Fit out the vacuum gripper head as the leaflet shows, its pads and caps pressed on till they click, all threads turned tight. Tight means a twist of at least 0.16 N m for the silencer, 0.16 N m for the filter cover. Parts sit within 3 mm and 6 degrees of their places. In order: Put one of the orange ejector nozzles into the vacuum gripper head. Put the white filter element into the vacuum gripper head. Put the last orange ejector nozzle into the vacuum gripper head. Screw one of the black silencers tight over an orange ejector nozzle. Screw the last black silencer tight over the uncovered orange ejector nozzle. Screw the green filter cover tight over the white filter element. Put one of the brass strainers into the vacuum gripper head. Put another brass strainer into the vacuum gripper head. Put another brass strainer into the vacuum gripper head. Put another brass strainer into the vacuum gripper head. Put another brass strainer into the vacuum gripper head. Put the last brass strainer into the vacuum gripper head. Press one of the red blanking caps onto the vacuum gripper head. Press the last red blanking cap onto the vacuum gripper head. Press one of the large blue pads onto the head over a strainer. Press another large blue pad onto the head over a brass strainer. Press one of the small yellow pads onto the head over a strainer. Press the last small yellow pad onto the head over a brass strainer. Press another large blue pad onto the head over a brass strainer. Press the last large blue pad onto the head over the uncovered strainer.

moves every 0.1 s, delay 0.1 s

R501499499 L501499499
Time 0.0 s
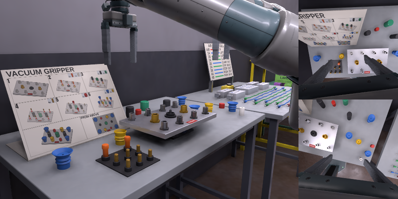C512 R583515535500600500559500581128e657462573 L475516477500600500558500581128e493463395

R501498499 L501498499
R501493499e498495500 L501493499e500496503
R500487499e498488500 L501487499e500489502
R500480499e497481500 L501480498e500482502
R501474498e497478500 L501475498e500478503
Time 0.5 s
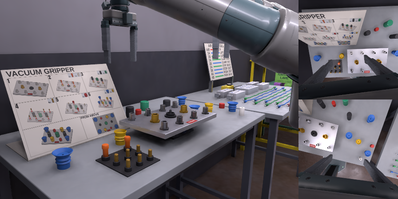C512 R583513535500600500559500581128e657460573 L475514477500600500558500581128e493461395

R501469498e497475500 L500469498e501475504
R501470499e497474500 L500470499e500475504
R500471499e498474500 L501471499e500475503
R500473499e498475500 L501473499e500476503
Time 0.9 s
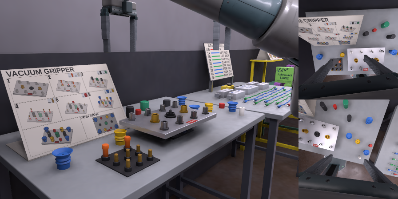C512 R583503535500600500559500581128e657451573 L475504477500600500558500581128e494452395

R501475499e498476500 L501475499e500477503
R501475499e498476500 L501475499e500477503
R501476499e498477501 L501476499e500477503
R501475498e498476501 L501475499e500477503
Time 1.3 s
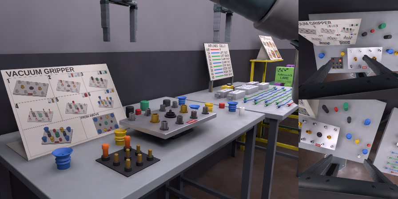C512 R583494535500600500559500581128e657442573 L475495477500600500558500581128e494443395

R501474498e498476501 L500474499e500477503
R501474499e498475500 L500474499e500477503
R500474499e497476500 L501474499e500477503
R500475499e497477500 L501475499e500477503
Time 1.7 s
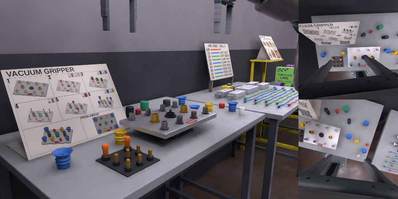C512 R583485535500600500559500581128e657433573 L475486477500600500558500581128e494435395

R501475498e497477501 L501475498e500477503
R501475499e498476501 L501474498e500477503
R501474499e498476500 L501474498e500477503
R501476499e498477500 L501476499e500478503
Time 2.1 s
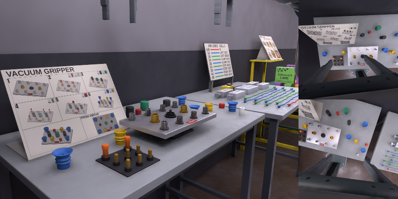C512 R583476535500600500559500581128e657425573 L475478477500600500558500581128e494426395

R501479498e498478501 L501479499e499479503
R501484498e498481502 L501484499e498482502
hold
R500496499
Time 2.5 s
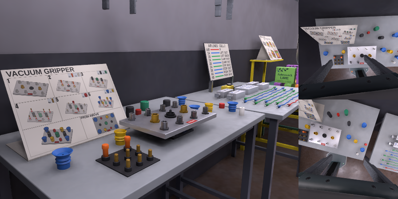C512 R583469535500600500559500581128e657416573 L475471477500600500558500581128e493418395

hold
L500498499
hold
hold
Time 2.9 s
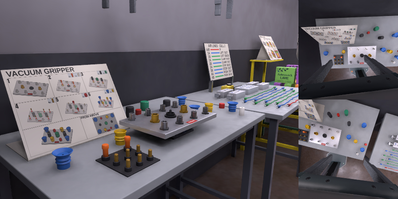C512 R582468535500600500559500581128e657415574 L475470477500600500558500581128e493417394

hold
B505505495
B516514486
B528523477
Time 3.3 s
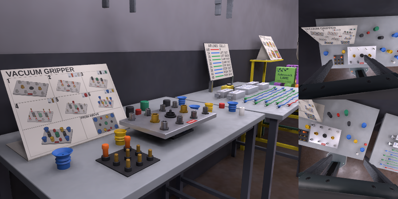C512 R583468535500600500559500581128e657415573 L475469477500600500559500581128e492417395

B535529472
B536530471
B531526475
B520517484
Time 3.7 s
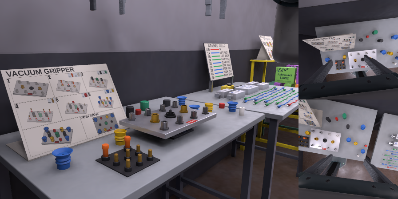C512 R572469539500600500565500576128e650415570 L460470490501600500565500576128e473417406

hold
hold
hold
hold
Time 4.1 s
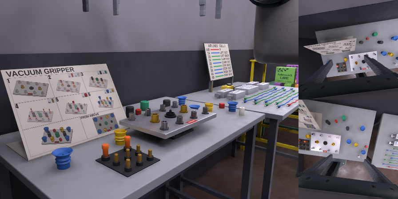C512 R570468539500600500567500574128e650415569 L457469493500600500567500574128e466416409

hold
hold
hold
hold
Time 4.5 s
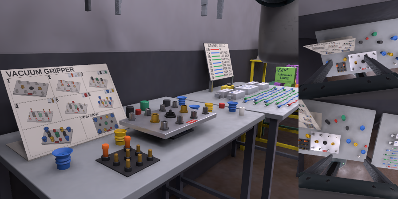C512 R570468540500600500567500574128e649415570 L457470494500600500567500574128e466417410

hold
hold
hold
hold
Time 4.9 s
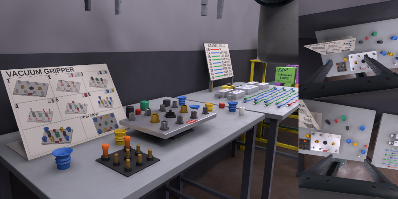C512 R571468539500600500567500574128e649415570 L458469494500600500567500574128e466416410

R504506500500500500460 L502507493500500500460
R510513501500500500460 L506514486500500500460
R518522502500500500460 L510522478500500500460
R523529503500500500460 L513528473500500500460
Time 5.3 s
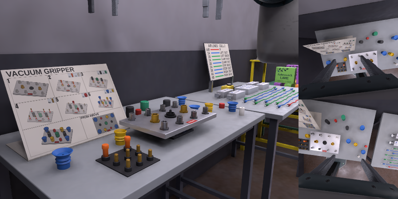C512 R572470540500600500567500574089e651417570 L458472492500600500567500574087e465417408

R526536504500500500460e525524506 L515535468500500500468
R528542505e528527505 L516541465
R530547506e531531504 L517546463
R532551506e533535503 L518549461
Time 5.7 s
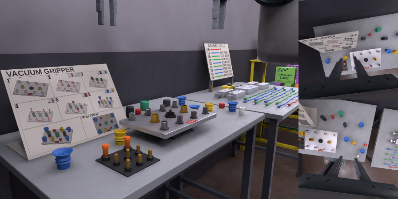C512 R580483542500600500567501574046e659425572 L463484482499600500567501574042e461423397

R533553506e534536501 L518550461
R533555505e534536499 L518551461
R533556505e534537497 L517552462
R532557505e533534494 L516552464
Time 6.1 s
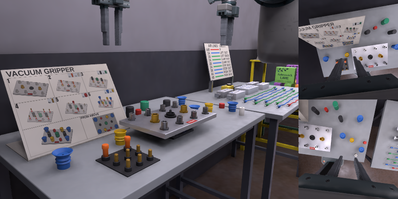C512 R592502545500600499567501574046e672438573 L469502469499600500567500574042e457431384

R530558505 L516554465e495526476
R528559504 L516555466e496526478
R527559504 L515556467e496527478
R526560503 L515557468e497531482
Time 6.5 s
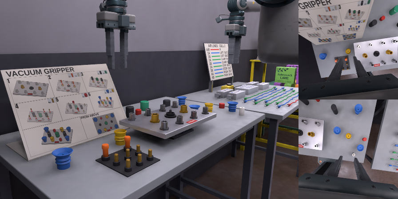C512 R602523547500600499567501574046e684450570 L475521457499600500567500574042e456440375

R524559503 L514557470e498530484
R522559502 L513557472
R520557502 L511556475
R517554502 L510555478
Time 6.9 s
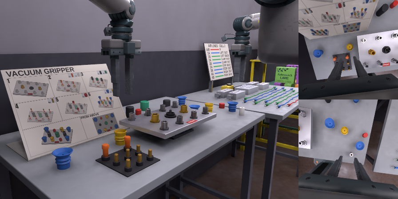C512 R610542548500600499567501574046e692459567 L479540447500600500567500574042e455451368

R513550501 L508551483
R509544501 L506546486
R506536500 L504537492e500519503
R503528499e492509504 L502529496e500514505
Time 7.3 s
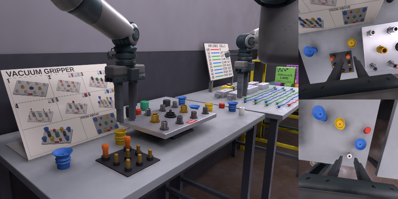C512 R616564550500600499567501574046e693464567 L483561440500600500567500574042e455462366

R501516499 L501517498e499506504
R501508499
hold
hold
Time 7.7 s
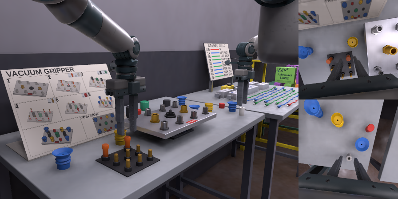C512 R616571550500600499567501574046e691467567 L483569439500600500567500574042e455466368

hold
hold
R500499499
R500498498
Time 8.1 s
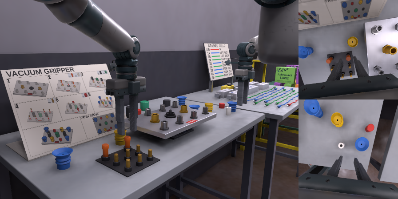C512 R616571550500600499567501574046e691467567 L483569439500600500567500574042e455465367

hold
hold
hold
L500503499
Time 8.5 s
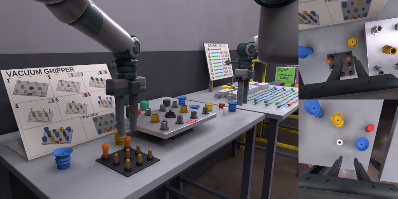C512 R616571549500600499567501574046e691467567 L483569439500600500567500574042e455465367

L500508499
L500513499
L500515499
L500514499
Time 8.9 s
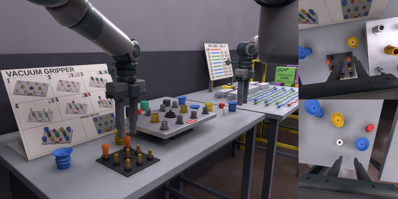C512 R616571549500600499567501574046e691467567 L483572439500600500567500574042e455467368

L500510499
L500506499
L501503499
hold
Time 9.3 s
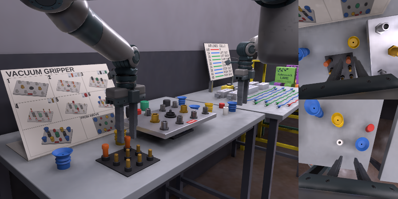C512 R616571549500600499567501574046e691467567 L483576439500600500567500574042e455469369

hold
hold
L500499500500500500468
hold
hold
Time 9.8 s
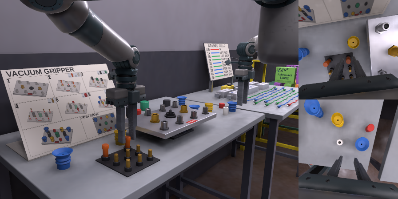C512 R616571549500600499567501574046e691467567 L483576439500600500567500574021e455470369

hold
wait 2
R492498499 L501495498
R484498500 L501490498
R474498501 L500484499
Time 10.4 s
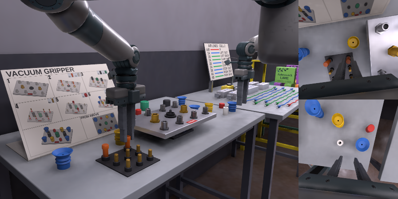C512 R615571549500600499567501574046e691467568 L483575439500600500567500574020e455469369

R470498502 L501482500
R467498502 L505478506
R468498502e462499514 L511475513
R473499502 L517472522
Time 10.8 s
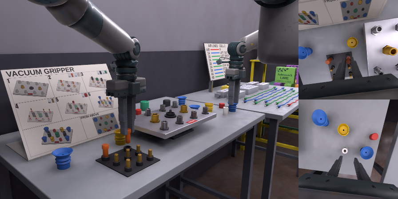C512 R604571550500600499567500574046e680468573 L484568440500600500567500574020e455467368

R479500502 L522471528
R488501501 L526471533e497486542
R494500500 L529472537e499484548
L530474539
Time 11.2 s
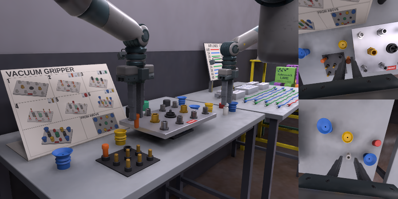C512 R597571551500600499567500574046e671467576 L491559451500600500567500574020e453462379

R500499499 L531477539
L529480537
L526484533
L521490526
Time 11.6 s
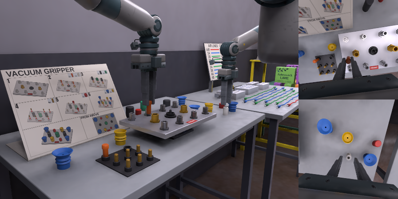C512 R597571551500600499567501574046e670468576 L501551465500600499567501574020e454457397

L516495519
L509503510e503502515
L504508504e502504509
L501509500
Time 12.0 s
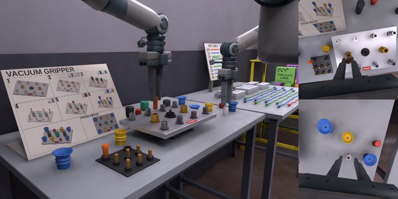C512 R597571551500600499567501574046e670468576 L506550472500600499567501574020e456457408

L500507499
L500504499501500500500
hold
hold
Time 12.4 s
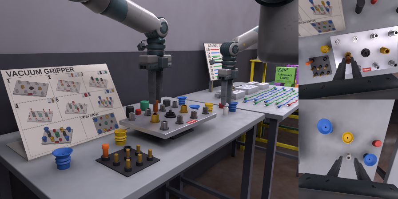C512 R597571551500600499567501574046e670467576 L506552472500600500567500574020e456458409

L500499498
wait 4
L500499498
hold
hold
L499500499
L498502500
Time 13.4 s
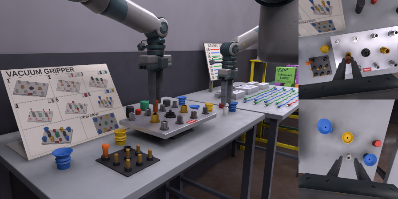C512 R597571551500600499567501574046e670467576 L506552472500600500567500574020e456459408

L498505500
L499508499
L500512499
L500515499
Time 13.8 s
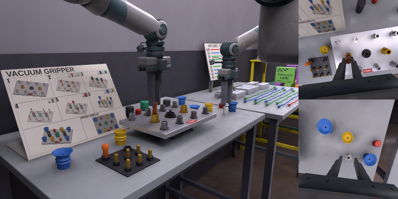C512 R597571551500600499567501574046e670467576 L506554472500600500567500574020e456460408

L500515499
L500512499
L500508499
L500505499
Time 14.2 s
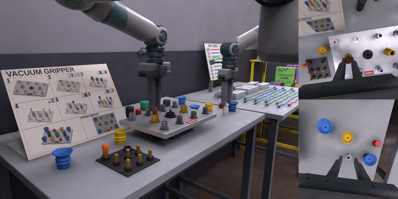C512 R597571551500600499567501574046e670467576 L506559472500600500567500574020e456463409

hold
hold
R500504499
R500509500
R500514500
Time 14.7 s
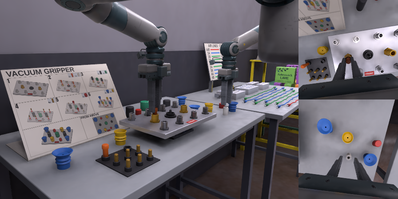C512 R597571551500600499567501574046e670468576 L506560472500600500567500574020e456464409

R500516500501499500500
R501514499
R500510499
R500506499
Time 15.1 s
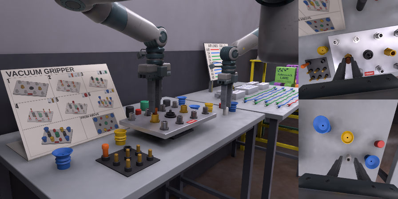C512 R597577551500600500567500574046e668470576 L506560472500600500567500574020e456464409

hold
R500501499
hold
R500499499500500500467 L500501498500500500515
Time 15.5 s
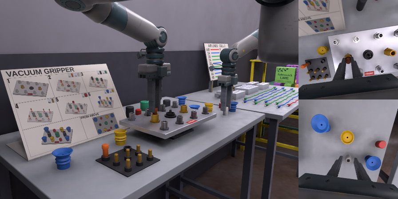C512 R597579551500600500567500574046e668471576 L506560472500600500567500574020e456464409

hold
hold
hold
hold
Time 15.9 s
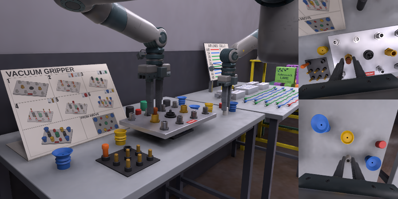C512 R597579551500600500567500574024e668471576 L506561472500600500567500574035e456464409

hold
hold
R500494498 L500495499
R499489498 L500490499
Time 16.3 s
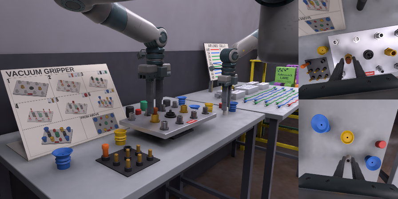C512 R597579551500600500567500574024e668471576 L506560472500600500567500574035e456464409

R494483494 L500486499
R488480489 L500485497
R480477482e474493506 L494483491
R473475477e465492508 L487482484
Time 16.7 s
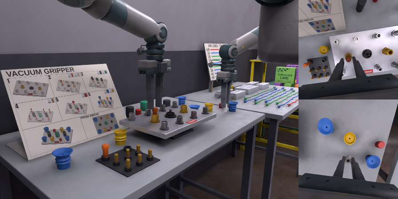C512 R594573549500600500567500574024e667470576 L506556472500600500567500574035e456462409

R466474471e455492509 L478485473e493485465
R462473467e449493508 L472491464500500500507
R458473464e441493506 L466498456
R455474462e437493504 L463504451
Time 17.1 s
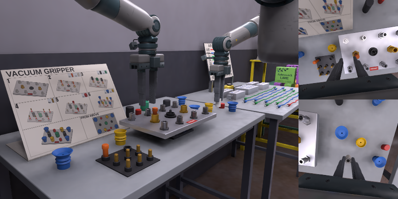C512 R582564539500600500567500574024e653467579 L498551462500600500567500574042e454457397

R453475461e432494500 L461509449
R452477460e430494496 L461513448
R451479459e429493492 L461516448
R451481459e427493486 L461518450
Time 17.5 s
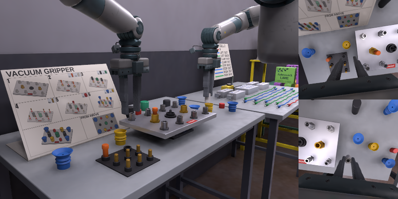C512 R566555525500600500567500574024e630464579 L484555444500600500567500574042e454458373

R451484458e431494484 L464520453
R451487458e432495479 L468521458
R451489459e436499476 L474520466
R452491460e439500473 L481519474
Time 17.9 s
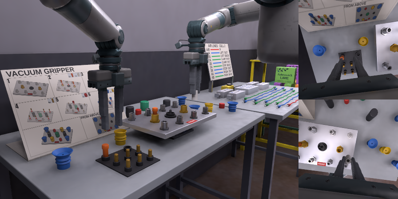C512 R548550510501600500567499574024e604462573 L471562428500600500567500574042e458461353

R455494463e445501472 L489516484
R458497465 L496513493
R463499469 L500507498
R468501473
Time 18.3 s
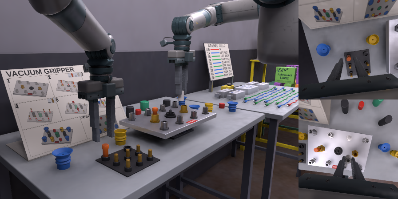C512 R532548497501600500567499574024e584461563 L467568422500600500567500574042e460463346

R476504479
R483507484 L502499500
R491510491
R497511496
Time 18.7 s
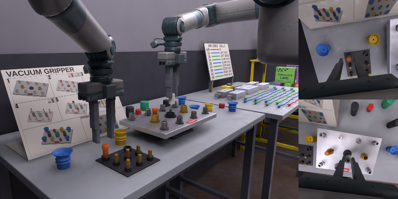C512 R523550489500600500567500574024e573463556 L467569422500600500567500574042e460464347

R500510500
R501507500
hold
hold
